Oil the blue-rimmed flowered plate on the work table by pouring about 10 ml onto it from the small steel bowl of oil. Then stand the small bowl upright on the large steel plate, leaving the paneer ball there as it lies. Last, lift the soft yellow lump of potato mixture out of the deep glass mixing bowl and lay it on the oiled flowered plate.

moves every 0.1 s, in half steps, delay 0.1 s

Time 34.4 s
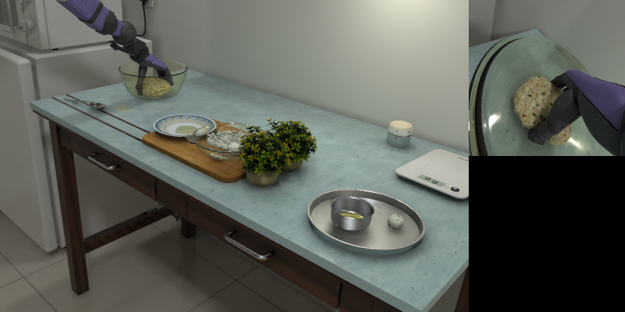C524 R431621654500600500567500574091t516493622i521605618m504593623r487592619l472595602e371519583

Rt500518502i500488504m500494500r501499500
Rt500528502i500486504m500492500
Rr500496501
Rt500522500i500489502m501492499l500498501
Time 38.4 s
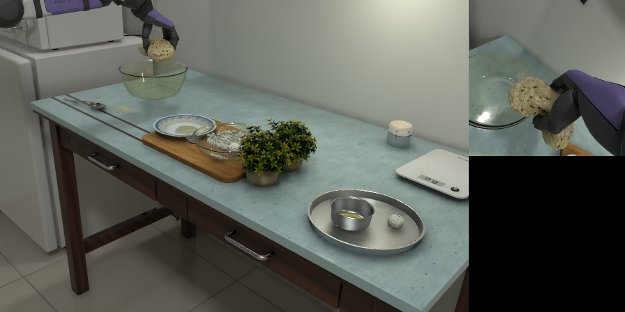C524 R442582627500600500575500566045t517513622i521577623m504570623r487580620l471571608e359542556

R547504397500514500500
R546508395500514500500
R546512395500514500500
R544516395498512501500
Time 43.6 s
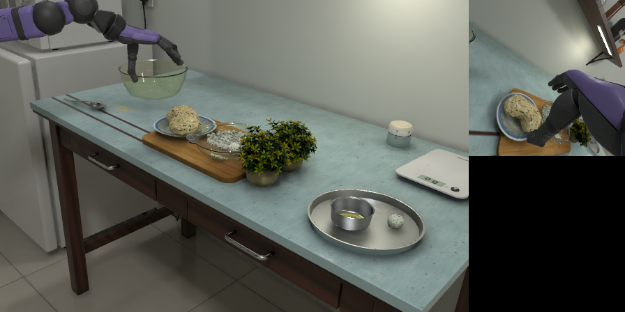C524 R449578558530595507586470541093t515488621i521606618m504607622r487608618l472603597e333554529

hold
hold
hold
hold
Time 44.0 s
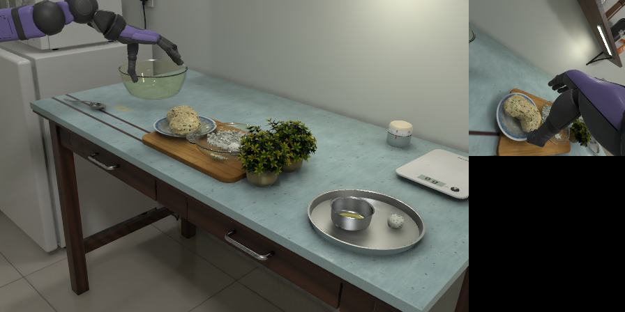C524 R450578558530595507586470541093t515488621i521606618m504607622r487608618l472603597e333554529

hold
hold
hold
hold
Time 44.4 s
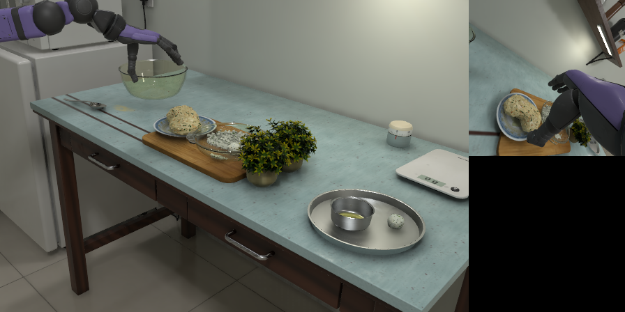C524 R450578558530595507586470541093t515488621i521606618m504607622r487608618l472603597e333554529

hold
hold
hold
hold
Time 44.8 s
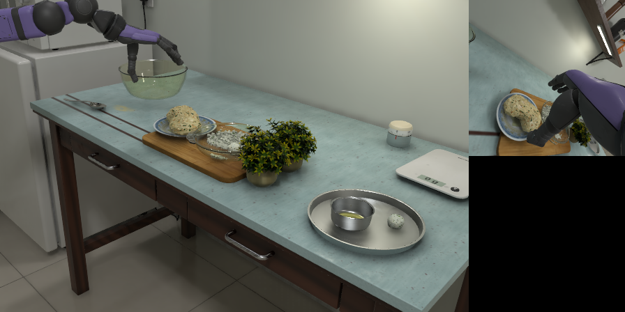C524 R449578558530595507586470541093t515488621i521606618m504607622r487608618l472603597e333554529

done
